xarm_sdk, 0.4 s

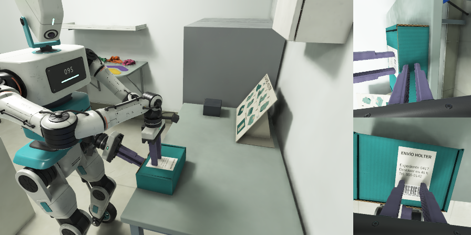R 514 -42 86, 2 0 -100, -1 -100 0, 34. L 444 -39 52, 92 -1 -40, -40 -14 -91, 12. Base. Camera 777 -693 650, -23 85 -47, 97 26 0
right.set_servo_cartesian([514.2, -41.7, 85.6, -179.9, -1.4, -0.4])
right.set_gripper_position(225)
left.set_servo_cartesian([443.7, -39.3, 52.1, -113.7, -7.5, -87.5])
left.set_gripper_position(79)
base.move(0.0, 0.0, 0.0)

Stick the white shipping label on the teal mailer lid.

right.set_servo_cartesian([490.1, -42.5, 80.0, -180.0, -0.1, -0.4])
left.set_servo_cartesian([445.7, -39.2, 52.4, -113.7, -7.5, -87.4])
left.set_gripper_position(81)
base.move(0.1, 0.0, 0.0)
